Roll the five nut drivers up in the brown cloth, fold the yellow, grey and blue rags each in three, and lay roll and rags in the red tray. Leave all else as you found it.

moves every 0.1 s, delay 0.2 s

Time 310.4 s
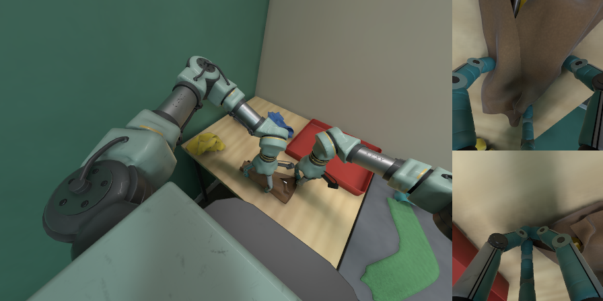C551 R580643326500600500400500509001t500499647i503508647m487506644e608565264 L537643329500600501530501405100t500560647i550471647m451472647e481550356

L499499497t500498500i489507499m510506499
L499499497t500494500i484510499m515508499
L499499497t500491500i485509499m514507499
L499499496t500491500i486507499m512505499
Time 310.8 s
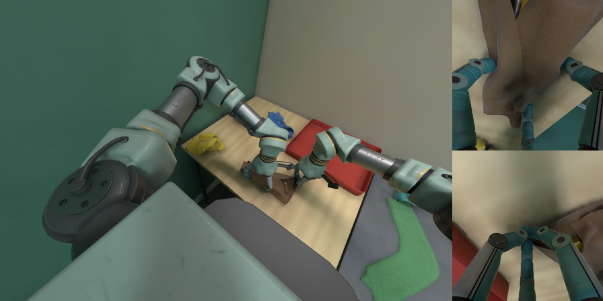C551 R580643326500600500400500509001t500499647i503508647m487506644e608565264 L537643329500600501530501405091t500557647i546474646m456476646e482550356

Lt500493499i490505499m507504499
L499499497t500499500i498500501m499499501
L499499497t500499500i498500501m499499501
L499499496i498500500
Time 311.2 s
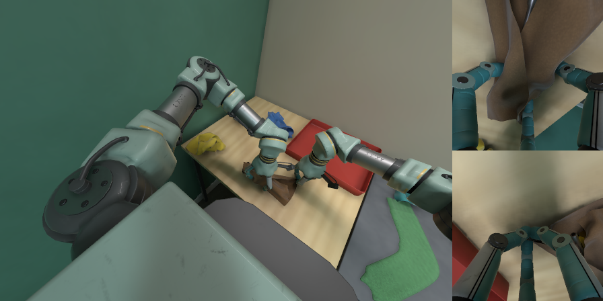C551 R580643326500600500400500509001t500499647i503508647m487506644e608565264 L537643328500600501530501405066t500547646i535481646m468482646e482550356

Lm501500500
L499499497
L499499497
hold
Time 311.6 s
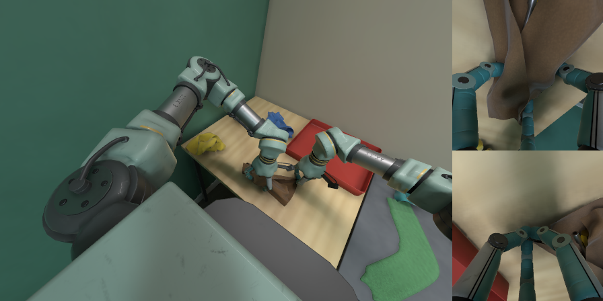C551 R580643326500600500400500509001t500499647i503508647m487506644e608565264 L537643328500600501530501405069t500547647i536479647m466481647e482550356

hold
hold
hold
hold
hold
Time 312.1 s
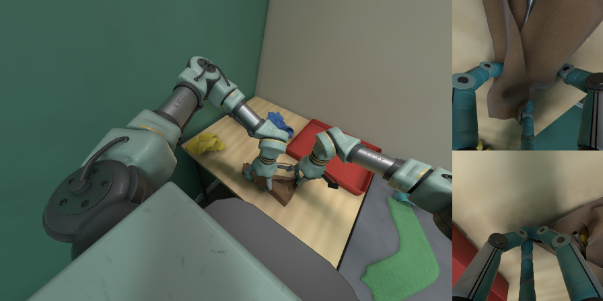C551 R580643326500600500400500509001t500499647i503508647m487506644e608565264 L536643327500600501530501405069t500547647i536479647m466481647e482550356

hold
Lt500501500i499501500m499499500
Lt500506500i505497500m492495500
Lt500511500i513492500m485491500
Lt500512500i514491500m483490500
Li511493500
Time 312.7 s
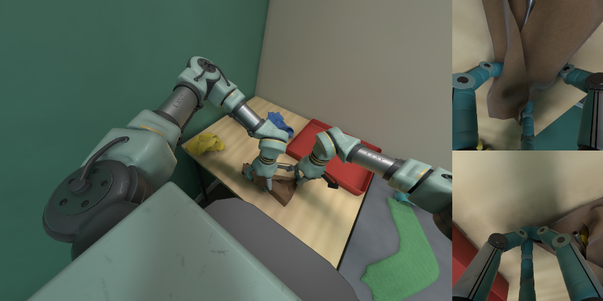C551 R580643326500600500400500509001t500499647i503508647m487506644e608565264 L536643327500600501530501405072t500548647i538479647m465480647e482550356

hold
hold
hold
hold
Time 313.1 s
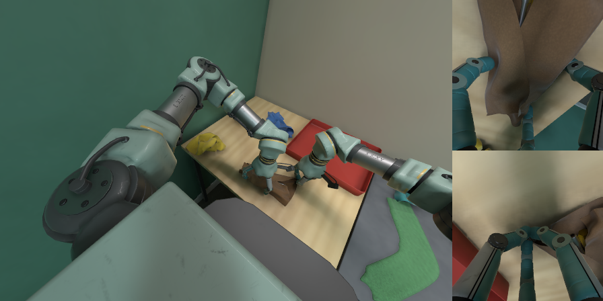C551 R580643326500600500400500509001t500499647i503508647m487506644e608565264 L536643327500600501530501405103t500560647i551470647m449471647e482551356

hold
hold
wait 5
L500494498
L500487498
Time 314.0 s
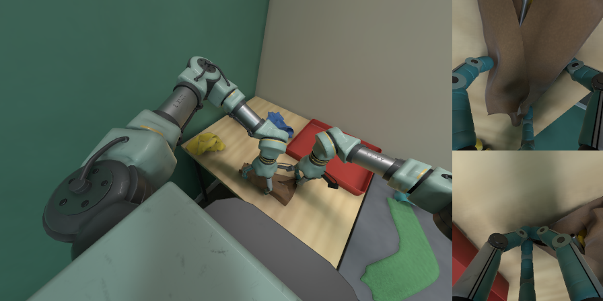C551 R580643326500600500400500509001t500499647i503508647m487506644e608565264 L536643327500600501530501405104t500560647i552470647m448470647e482551356

L500479499
L499474500
L494473504499498499500
L489476508497495498500
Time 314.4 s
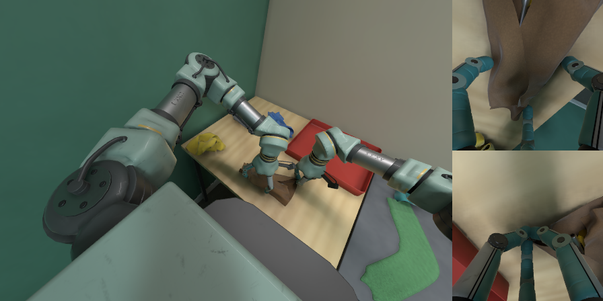C551 R580643326500600500400500509001t500499647i503508647m487506644e608565264 L536639327500600501530501405104t500560647i552470647m448470647e481548356

L483483514496492497500
L479489517495491496500
L477492518495490496500
L477492519495490496500
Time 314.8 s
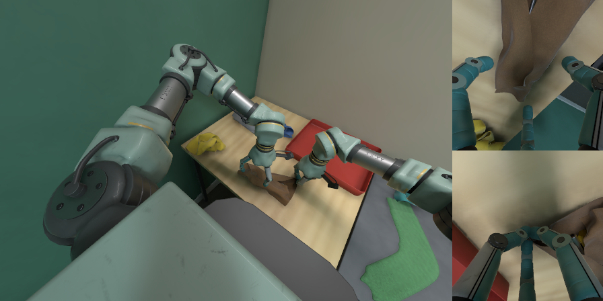C551 R580643326500600500400500509001t500499647i503508647m487506644e608565264 L532631331503600497536497407104t500560647i552470647m448470647e473543357

L478492518495490496500
L479493518495490496500
L482494514496492497500
L486496511497494498500
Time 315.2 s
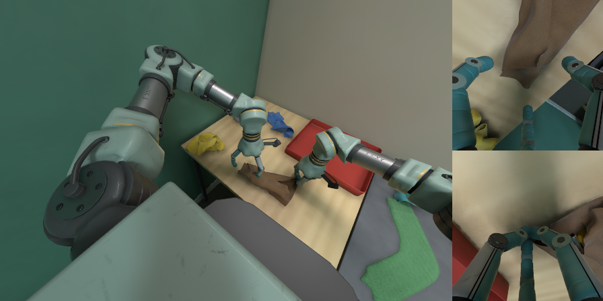C551 R580643326500600500400500509001t500499647i503508647m487506644e608565264 L524629338509599491547488412104t500560647i552470647m448470647e457544357

L492497505
hold
hold
hold
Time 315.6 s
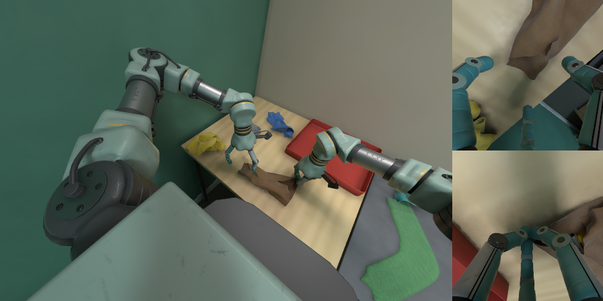C551 R580643326500600500400500509001t500499647i503508647m487506644e608565264 L520628341512599489552484416104t500560647i552470647m448470647e447545356

hold
Lt500492500i497502500m504502500
Lt500485500i490506500m510506500
Lm511506500
Lt500493500i490506500m510506500
Li490506500m511506500
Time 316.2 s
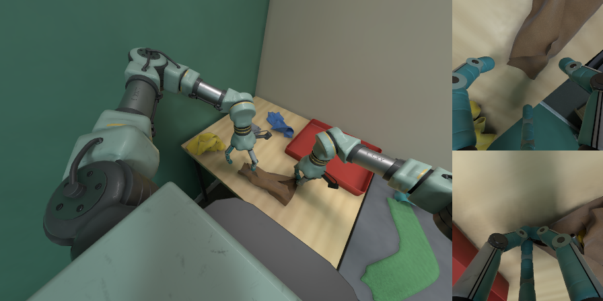C551 R580643326500600500400500509001t500499647i503508647m487506644e608565264 L520628341512599489552484416094t500553647i549472647m451472647e447545356

Lt500492500i490506500m511506500
Lt500489500i489506500m511506500
Lt500488500i489506500m511506500
Lt500488500i491505500m505503500
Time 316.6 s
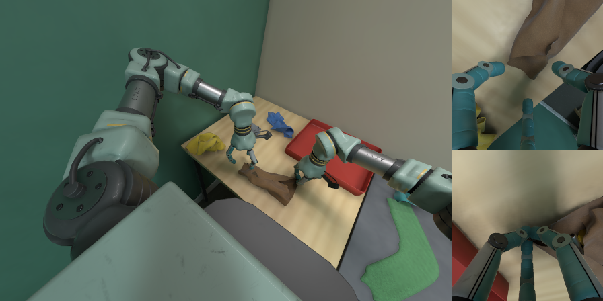C551 R580643326500600500400500509001t500499647i503508647m487506644e608565264 L520628341512599489552484416069t500545647i536479647m464480647e447545356

Lt500495500i495503500m505503500
Lt500498500i499501500m501500500
Lt500497499i494503498m507504498
Lt500499500i499501500m501500500
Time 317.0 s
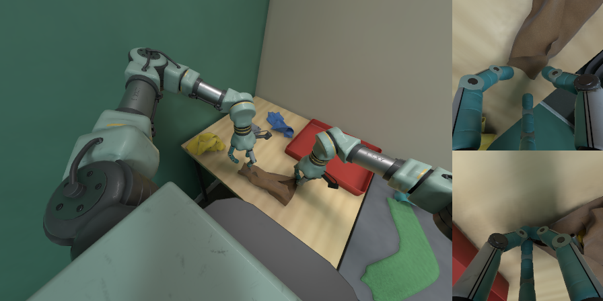C551 R580643326500600500400500509001t500499647i503508647m487506644e608565264 L520628341512599489552484416045t500530647i526485647m473485647e447545356

Lt500496499i495503499m504503499
Lt500499501i501499501m499499501
Lt500499500
hold
hold
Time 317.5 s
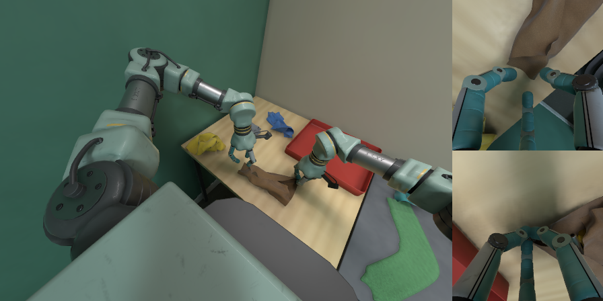C551 R580643326500600500400500509001t500499647i503508647m487506644e608565264 L520628341512599489552484416037t500527647i522487646m477487646e447545356

L503500496501502501500t500498499i497502499m503502499
L507501492502504502500t500494498i492505497m507504497
L511502489502507504500t500499500i498502499m502501499
L512503487502508505500t500497500i496503499m504503499
L513504486502509505500t500502501i501500501m499500501
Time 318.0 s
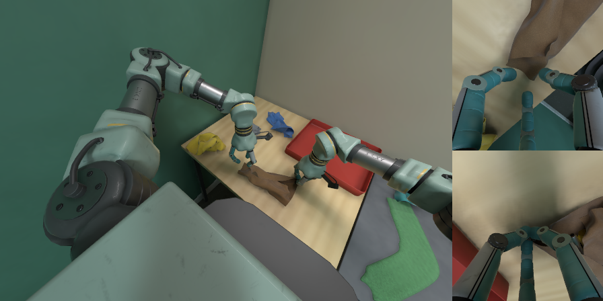C551 R580643326500600500400500509000t500499647i503508647m487506644e608565264 L521628341511599489551485415034t500525646i521487646m479487646e449545357

L513504486503509505500t500497499i496502499m504502499
L512504486503509505500t500501501i503498501m497498501
L512504487503508505500
L513504487503508505500
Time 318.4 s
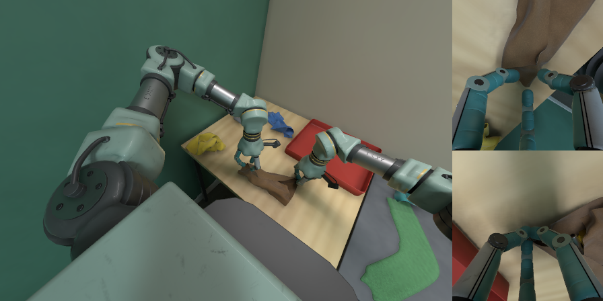C551 R580643326500600500400500509001t500499647i503508647m487506644e608565264 L525630336504600491542490410029t500524646i519489646m481489645e460544358

L512505487503508504500
L509509490502506503500
L505512493501504502500
L502513497
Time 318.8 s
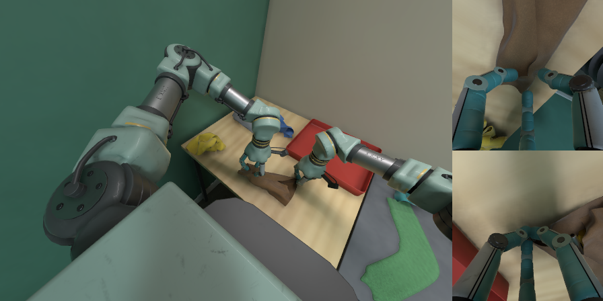C551 R580643326500600500400500509001t500499647i503508647m487506644e608565264 L529632332497600495533496406034t500525647i521488646m478487646e471544357

L501511498
L500507499
hold
hold
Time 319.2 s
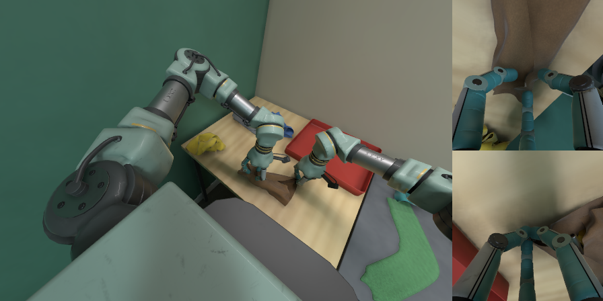C551 R580643326500600500400500509001t500499647i503508647m487506644e608565264 L530637331495600495529497404034t500525647i521488646m478487646e475546357

hold
L500499498t500495500i497502501m502502501
L499500498m503502501
Lt500494500i496502500m504502500
L499500498t500495500i494503500m505503500
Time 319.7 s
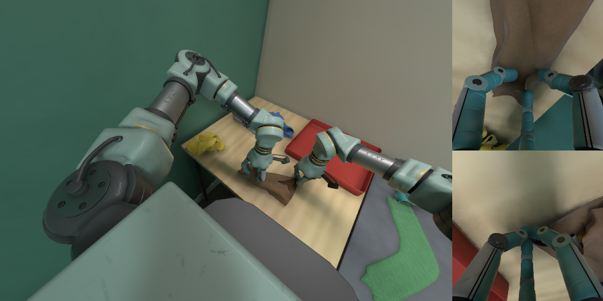C551 R580643326500600500400500509001t500499647i503508647m487506644e608565264 L531638331495600495530497405033t500524647i521488647m478487646e475547357

L499500498t500495500m505503500
Lt500495500i495503500m505503500
Lt500495500i494503500m505503500
Lt500495500i494503500m505503500
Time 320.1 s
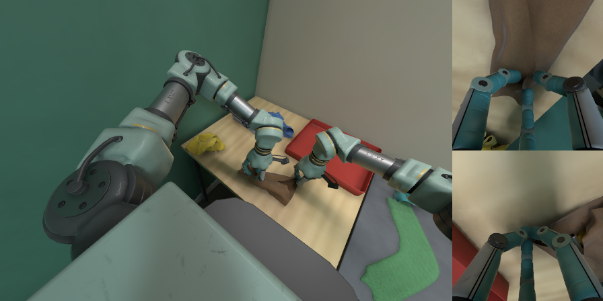C551 R580643326500600500400500509001t500499647i503508647m487506644e608565264 L530638331495600495530497405020t500517647i516491647m483490647e475547357

Lt500494500i494503500m505503500
Lt500494500i494504499m505503500
Lt500494500i494504499m505503500
Lt500494499i494504499m506503499
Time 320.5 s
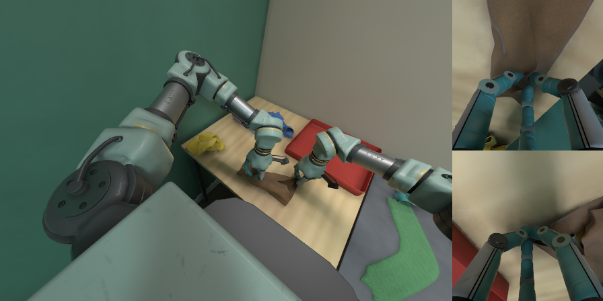C551 R580643326500600500400500509001t500499647i503508647m487506644e608565264 L530638331495600495530497405008t500511647i510494648m489494647e475547357

Lt500493499i494504499m506504499
Lt500496498i497502498m507504498
Lt500497498m508504498
Lt500494497i493505496m506503497
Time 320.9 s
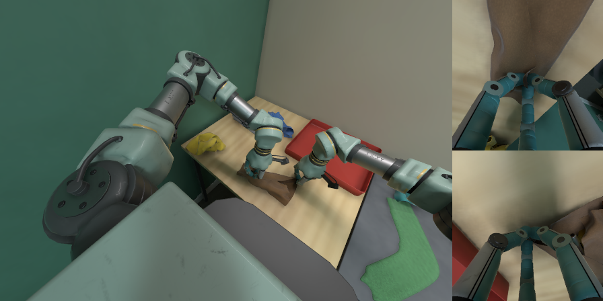C551 R580643326500600500400500509001t500499647i503508647m487506644e608565264 L530638331495600495530497405001t500507648i508495649m492496648e475547357

Lt500491496i487508493m510505494
Lt500487494i482511490m514507490
Lt500486493i481512489m515508490
Lm515508490
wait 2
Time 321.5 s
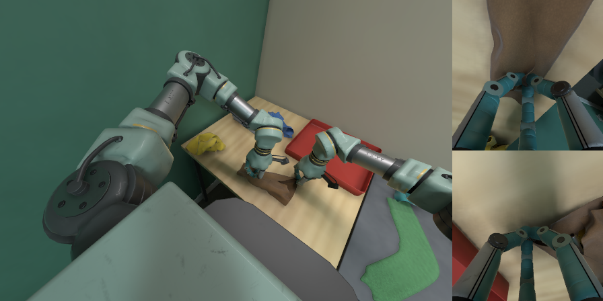C551 R580643326500600500400500509001t500499647i503508647m487506644e608565264 L530638331495600495530497405000t500506648i508494649m494497648e475547357

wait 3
L500496501498497498500
L499494503496495497500
L499492505495493495500
L499492505495493495500
L499491505494492495500
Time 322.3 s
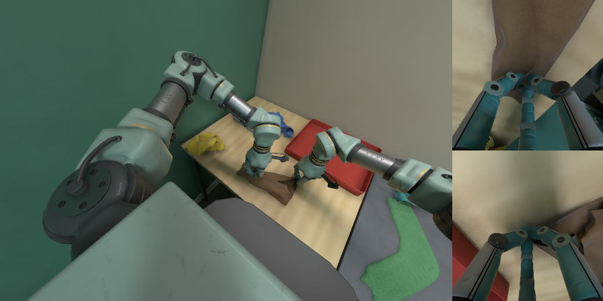C551 R580643326500600500400500509001t500499647i503508647m487506644e608565264 L530637332497600492533494406000t500506648i508494649m494497648e473548357

L499491505494492495500
L499492505494493495500
L499492504495494495500
L499495502497496497500
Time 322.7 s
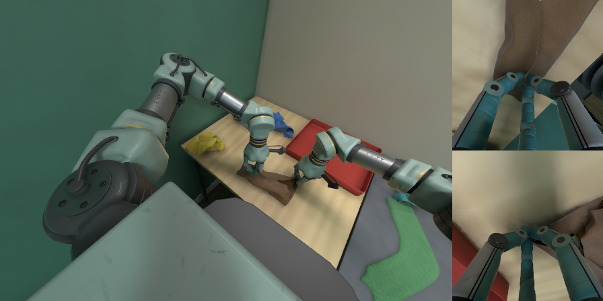C551 R580643326500600500400500509001t500499647i503508647m487506644e608565264 L530635334505599485541485410000t500506648i508494649m494497648e465549358

hold
L500498499
hold
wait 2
R499499499501499501500 L500499503500498500500
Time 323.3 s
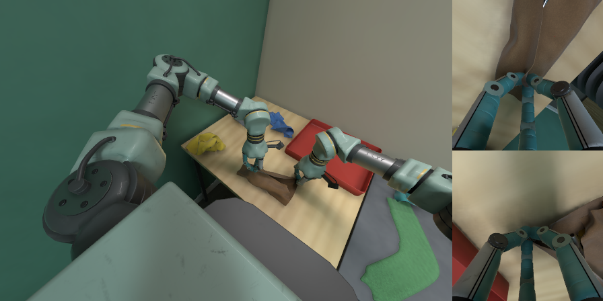C551 R580643326500600500400500509001t500499647i503508647m487506644e608565264 L530633335509598482545480413000t500506648i508494649m494497648e460549358

R499498499502497501500 L501498508500495500500
R499497499502495502500 L502498513500493500500
R499496498502494502500 L503497516500492500500
R499495499502494502500 L503497517500492500500
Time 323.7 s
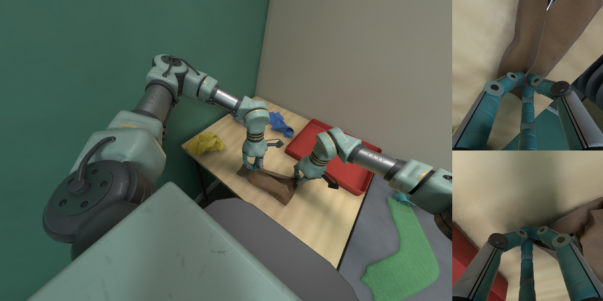C551 R580643326499600501400499507000t500499647i503508647m487506644e608566263 L530633337510598482548480414000t500506648i508494649m494497648e460550358

R499495499503494502500 L503497517500492500500
R499495499503494502500 L503498516501491500500e502499500
R499496498503493502500 L504500517501489500500e504499500
R499496498503492501500 L506501516501487500500
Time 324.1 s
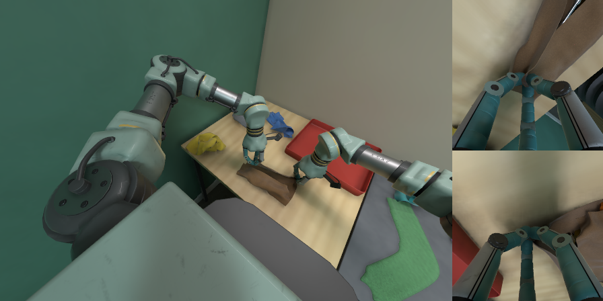C551 R579642326497600503400497500000t500499647i503508647m487506644e610565262 L531633343511598483556479420000t500506648i508494649m494497648e459550358

R499497499503492501500 L507504515501486501500
R499496499503491501500 L508504514502485501500
R499497499503491501500 L509505514502484500500
R499497499503491500500 L509505513502484500500
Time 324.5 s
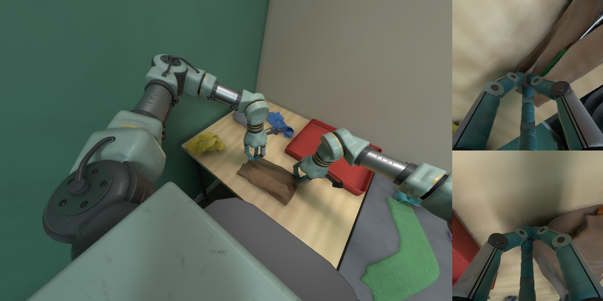C551 R579641326495600507401495490000t500499647i503508647m487506644e611565260 L533634350513598486568481429000t500506648i508494649m494497648e459549358

R499496500503491500500 L508505514502484500500
R498496500503490500500 L507505514502485500500
R498497502503490500500 L506505515502486500500
R496498505503491499500 L503503515503488500500
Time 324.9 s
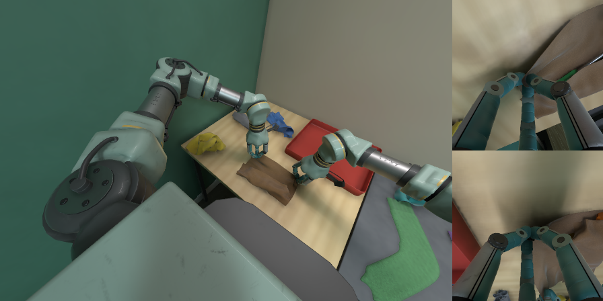C551 R578640327493599509402496478000t500499647i503508647m487506644e612565259 L536636355515598491581482444000t500506648i508494649m494497648e461551358

R494498509504491498500 L499501516503490499500
R492497511504491497500 L496500516503492499500
R491497513504491497500 L494500517503493499500
R491498513504492497500 L493500516504493499500
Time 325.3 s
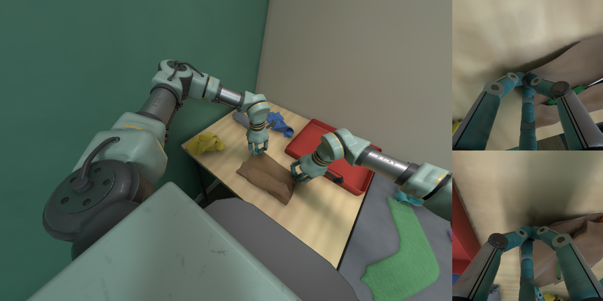C551 R577640329493599513406498467000t500499647i503508647m487506644e612564260 L537638361517599496588483456000t500506648i508494649m494497648e462553358

R491499513504492497500 L493500516504494498500
R491498513504492496500 L493500516504494498500
R490498514504491496500 L494499516504494499500
R491497514503492496500 L493499516504494499500
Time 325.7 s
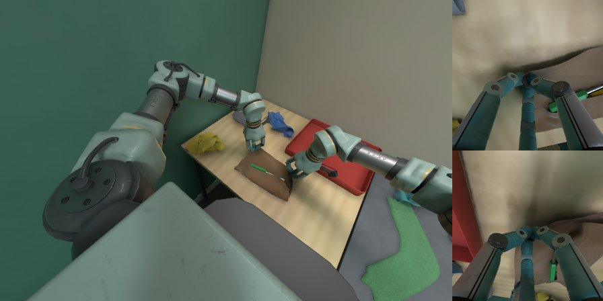C551 R574640334496599517410503457000t500499647i503509647m487506644e609564263 L535638368518598502591483463000t500506648i508494649m494497648e459553358

R491498514503492496500 L493499516504494500500
R491497514502492495500 L492498515504494500500
R491497514502491495500 L493498515505494501500
R491497514502491494500 L492497515506495501500
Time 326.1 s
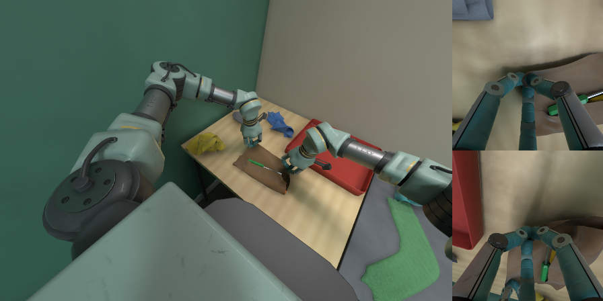C551 R570639340499598520415510448000t500499647i503509647m487506644e604563267 L532639374519598507594484469000t500506648i508494649m494497648e457554358

R491497514502491494500 L492497515506495501500
R492497513502492494500 L493497513505495501500
R494497511502494495500 L494497511504496501500
R496498506
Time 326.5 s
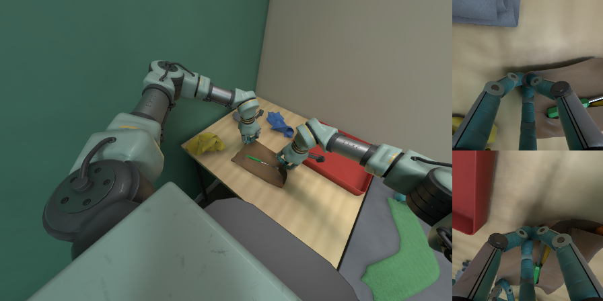C551 R567639346503598522423516439000t500499647i503509647m487506644e598562272 L530638380517597515596487474000t500506648i508494649m494497648e456553357

L498497502502499500500
hold
R500499498500500500500 L500498499
hold
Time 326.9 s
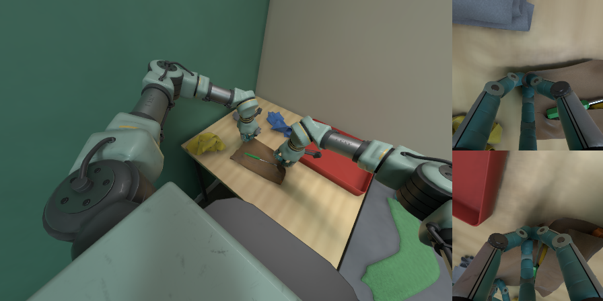C551 R566638348506597523426520436000t500499647i503509647m487506644e595562274 L528638383516597518597488477000t500506648i508494649m494497648e455553357

hold
hold
R500496499500499500500 L500495499
R499494500501497499500 L500492501501501500500
R498492500502496498500 L499489502502502500500
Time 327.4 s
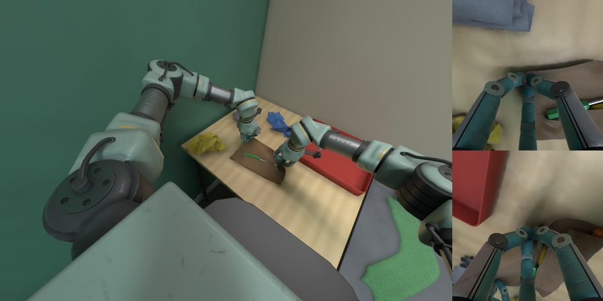C551 R566639348506597523426520436000t500499647i503509647m487506644e595562275 L528638383516597518597488477000t500506648i508494649m494497648e455553357

R497492500502496498500 L499488503502502499500
R497492500501496499500 L499488502502502499500
R497492501501496499500 L500487503502502499500
R497492501501496499500 L499487502502502500500
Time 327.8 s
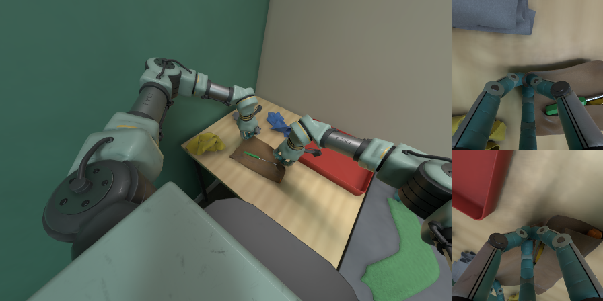C551 R565636349507597525429522433000t500499647i503509647m487506644e595560275 L528635384517596520596488475000t500506648i508494649m494497648e454551357

R497492501502496498500 L499487503502502500500
R497492501502496498500 L499488503501502499500
R497492501502496498500 L499488503501502499500
R497492501501496499500 L499487503502502499500
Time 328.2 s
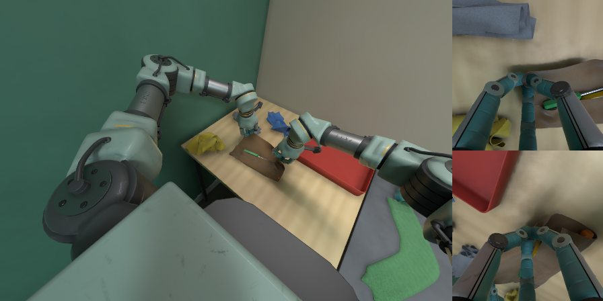C551 R564634350507596527433524430000t500499647i503509647m487506644e594559275 L528631386518596522595488472000t500506648i508494649m494497648e453549357

R498491500501495499500 L499487502502502500500
R498490500502496499500 L499487501502502500500
R498490500502496498500 L499488501502502499500
R498490500502496498500 L499487501502502499500
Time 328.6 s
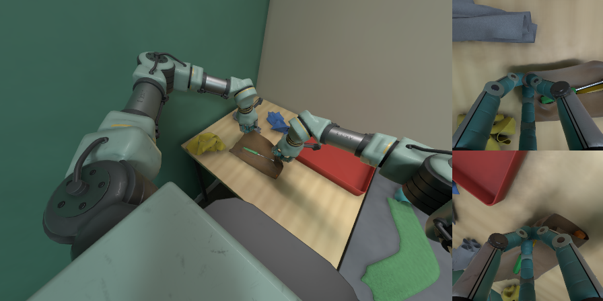C551 R563632351507596529437527427000t500499647i503509647m487506644e594557275 L528627387520595523594488469000t500506648i508494649m494497648e451548357

R498490500501496498500 L499487500502502499500
R499489500501496498500 L499486500501502500500
R499489500501497499500 L499487499502502500500
R499489500501496499500 L499486500502502499500
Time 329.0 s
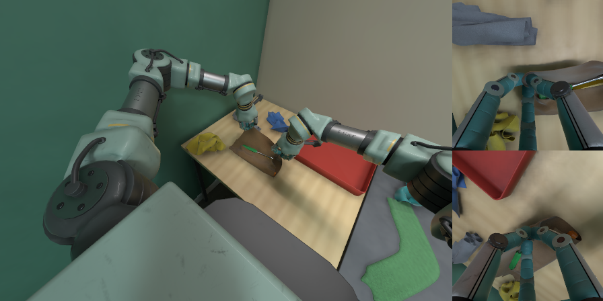C551 R563628352508595531442529424000t500499647i503509647m487506644e594555275 L527623388521595524593487467000t500506648i508494649m494497648e450546357

R499489499501496499500 L499487499502502499500
R499488499502496498500 L499487499
R499488499502497498500 L499487499501502500500
R500488500502497498500 L499486499502502500500
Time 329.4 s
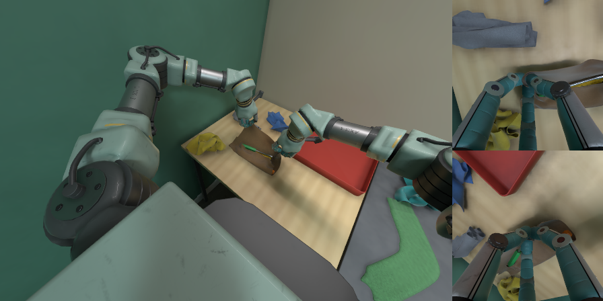C551 R562625352508594532446531422000t500499647i503509647m487506644e595552275 L527619388523594526592487464000t500506648i508494649m494497648e448544356

R500489500501497498500 L499486499
R499489500501496498500 L499487499502502499500
R499489499501496499500 L499487500
R499489499501496499500 L499487499502502499500
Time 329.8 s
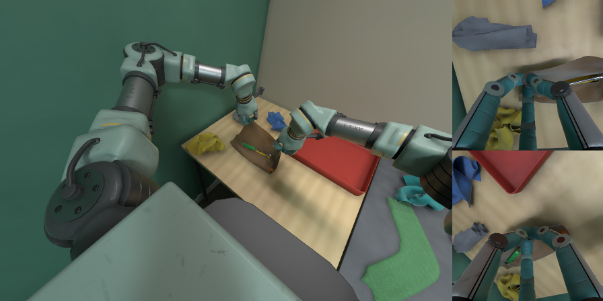C551 R562621353509593534450534421000t500499647i503509647m487506644e595549275 L527614389523594527592488462000t500506648i508494649m494497648e447542356

R500490499501497499500 L500488499
R499493499 L500492498501501500500
hold
hold
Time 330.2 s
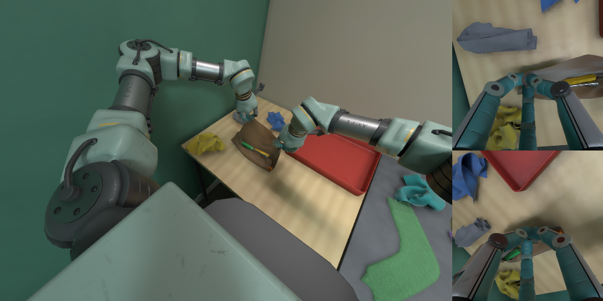C551 R562618353509593536454536419000t500499647i503509647m487506644e595547275 L527611389525593528591488460000t500506648i508494649m494497648e445540355

hold
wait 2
R501496499 L500496499501500500500
R501494499501499499500 L501494500
R502492500 L501492500501500499500e503495500
